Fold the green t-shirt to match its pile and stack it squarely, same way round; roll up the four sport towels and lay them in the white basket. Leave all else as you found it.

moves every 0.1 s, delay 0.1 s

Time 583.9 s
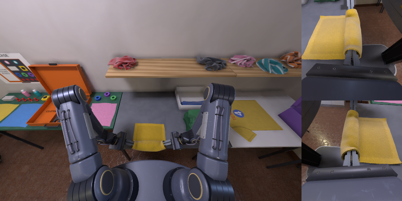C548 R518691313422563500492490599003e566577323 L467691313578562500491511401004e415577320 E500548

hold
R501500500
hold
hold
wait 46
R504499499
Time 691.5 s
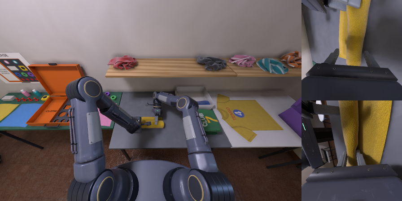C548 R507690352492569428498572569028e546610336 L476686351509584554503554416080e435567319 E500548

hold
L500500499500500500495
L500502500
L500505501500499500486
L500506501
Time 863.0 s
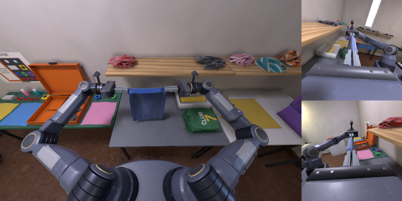C548 R517600360400504498500525597004e617618298 L464601359600505500501475403004e371617292 E500548

R501500499467502500500 L499499499468498499500
R501499499468502500500 L500499499468499500500
R501499499469501499500 L500499499468499500500
R501499499468501499500 L500500499468499500500e501486499
R500499499468502499500 L499500499468498499500
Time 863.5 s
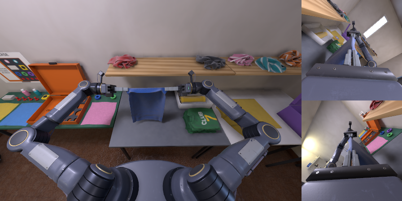C548 R517601360400504498502576565004e618608295 L464601360600504500504424435004e370607290 E500548

R500500499468502499500 L499499499468498499500
R501500498468501500500e498487499 L500499498468499500500
R501499499468501500500 L500499498468499500500
R501499499468501499500 L500499499468499500500
R500499498469501499500 L500499499469499499500
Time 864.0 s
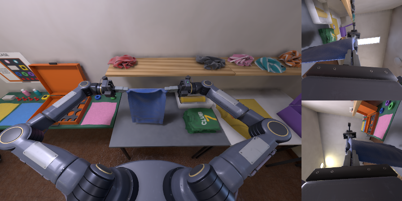C548 R517601360400504498504599509004e617599294 L464601359600505501505401491004e372597288 E500548

R500499499469502500500 L499499499469498499500
R500499499468502500500 L499500499468498500500
R501499498468501499500 L500499499468499500500
R501500498468501499500e495487500 L500499499468499500500
R501499499468502499500 L500499499468498500500
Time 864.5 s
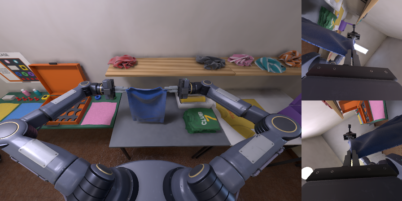C548 R517601360400504498504587452004e614590293 L464601360600504500504413548004e375588288 E500548

R500499499468501499500 L500499499468498499500e505489500
R500499499469501499500 L500499498469499499500
R501500499469502500500 L499500499469499500500
R501499499468502500500 L500499499468499500500
R500499499468501499500 L500499498468499500500
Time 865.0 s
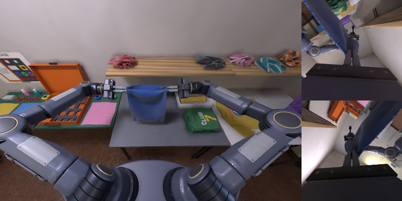C548 R517601360400504499503550414004e612584292 L464601360600504500502450586004e378582288 E500548

R500499499468501499500e494490501 L499500499468498500500
R500499499470501499500 L499499499471498499500
R501500498482501500500 L500499499482499499500
R501499498494501500500
L500499499499500500500
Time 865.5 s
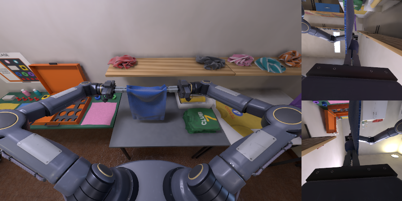C548 R517601360400504499501500400004e609578292 L464601360600504501499500600004e381576288 E500548

hold
hold
hold
hold
hold
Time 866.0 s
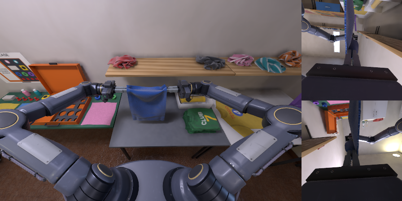C548 R517601360400504499501500400004e609578292 L464601360600504501499500600004e381576288 E500548

hold
hold
hold
hold
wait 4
R501501499493500500500 L499501498493500500500e499502500
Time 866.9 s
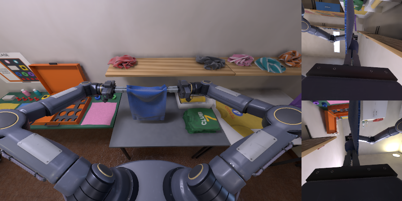C548 R517601360400504499501500400004e609578292 L464601360600504501499500600004e381576288 E500548

R501503498486500500500 L498503498486499500500
R501505498478501500500 L497505497478499500500
R502505498473502499500 L498505497473499500500
R502505497470502499500 L498504497470499499500
R502504497470501500500 L498504497469499499500
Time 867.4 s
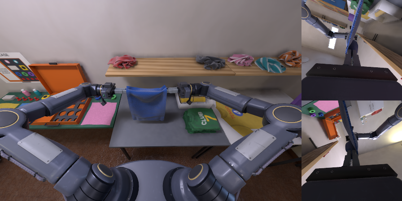C548 R517603359400504499500470405004e607576292 L463603359600504501498531595004e382575288 E500548

R501503498469501500500 L498503498469499500500
R501503499469501499500e495495501 L499502498470499500500e504496502
R502503498469501499500 L499502498469499500500
R502502498469502499500 L499503498469499500500
R501501498469502499500 L499502499469499500500
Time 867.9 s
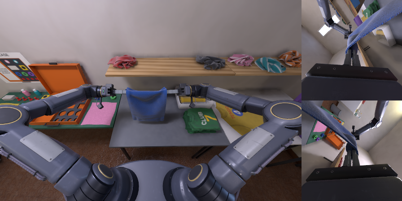C548 R517605359400504499498423437004e604572293 L463605358600504500497578563004e385571289 E500548

R501502498470501500500 L499501499470498499500
R501502499469501500500 L499502498470498500500
R501502499469501499500 L499502498469499500500
R501502499469501499500e496497502 L499502499468499500500
R501502499469501500500 L500502499469499500500
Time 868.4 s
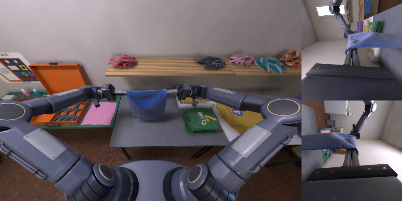C548 R517607358400504499496401489004e600568293 L463607358600504500496599510004e389568290 E500548

R501502499468501500500 L500502499469499500500e503499503
R501502499470501499500e490492503 L500502499471499499500e509494505
R501502499477501499500e478483505 L499502499478499499500e524484510
R500502498484501500500e464476508 L500502499484500500500e538477514
R501499499490501500500e463478508 L499499499490500500500e537479513
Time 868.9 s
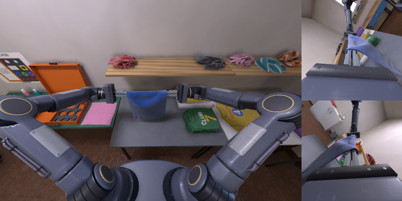C548 R517608359400504499496409542004e595564295 L463608358600503500497591458004e395564293 E500548

hold
hold
hold
hold
hold
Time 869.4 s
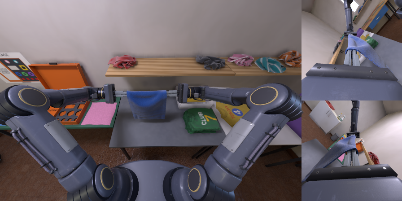C548 R517608359400503500497413550004e585559297 L463608358600503500497587450004e404558295 E500548

hold
hold
hold
hold
hold
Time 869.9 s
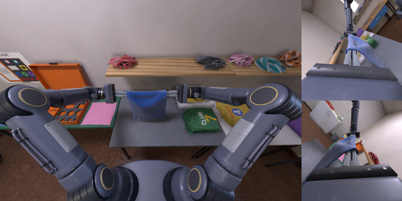C548 R517608359400503500497413550004e585559297 L463608358600503500497587450004e404558295 E500548

hold
hold
R501507502 L499507503499500501500
R501515506500500499500 L499516507
R501523513499500498500 L499524513500499502500
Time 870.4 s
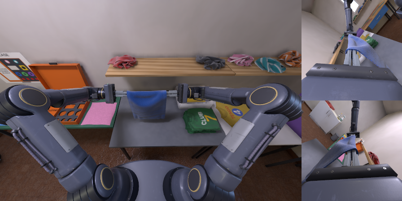C548 R517609359400504499497413550004e586559298 L463609359600504500497586450004e404559297 E500548

R501526517500500497500 L498526517500499503500
R500524520500500497500 L498524521500500503500
R500521524500500497500 L498522524500500503500
R500518528500500497500e482516525 L497518528500499503500e513517526
R500515529500501497500e466510527 L497514529500499504500e528513529
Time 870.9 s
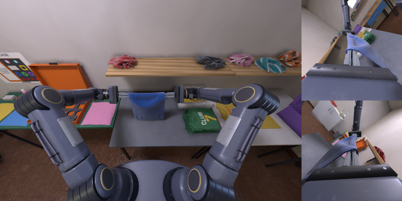C548 R517622369400508499492414550004e585569308 L463622369600508500493586450004e404568307 E500548

R500510525500501497500e461507524 L498510525e534510527
R501505519500500498500e464506519 L499505518500500502500e531508522
R501501510e476504512 L499501510e520505513
hold
R501499499
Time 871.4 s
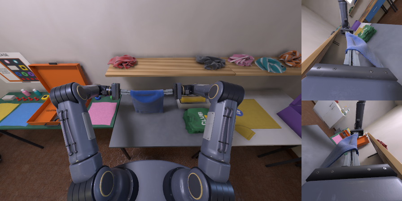C548 R517627381401512499489414550004e568572319 L462627380599512500490586450004e419573318 E500548

hold
hold
hold
hold
hold
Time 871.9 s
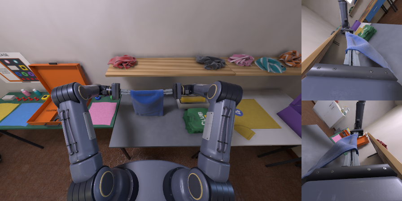C548 R516627381401512499489414550004e567572319 L462627381599512500490586450004e419573319 E500548

hold
hold
hold
hold
hold
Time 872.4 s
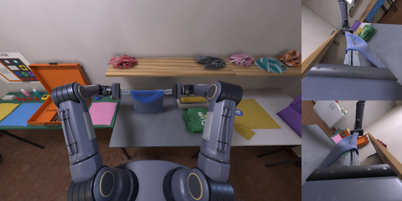C548 R516627381401512499489414550004e567572319 L462627381599512500490586450004e419573319 E500548

hold
hold
hold
hold
hold
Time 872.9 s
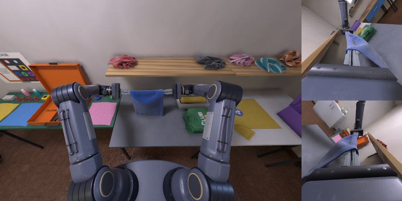C548 R516627381401512499489414550004e567572319 L462627381599512500490586450004e419573319 E500548

hold
hold
hold
hold
hold
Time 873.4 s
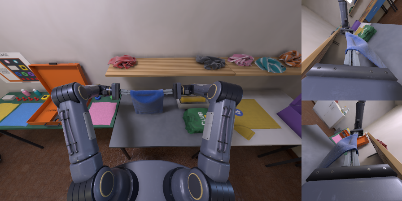C548 R516627381401512499489414550004e567572319 L462627381599512500490586450004e419573319 E500548

hold
hold
hold
hold
hold
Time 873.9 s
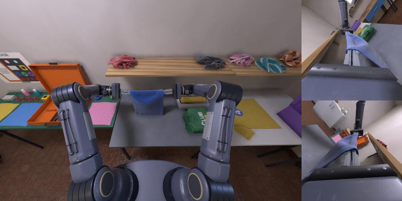C548 R516627381401512499489414550004e567572319 L462627381599512500490586450004e419573319 E500548

hold
hold
hold
R503508466497501499500 L500509466497499501500
R504519434493501498500 L501520434493499502500
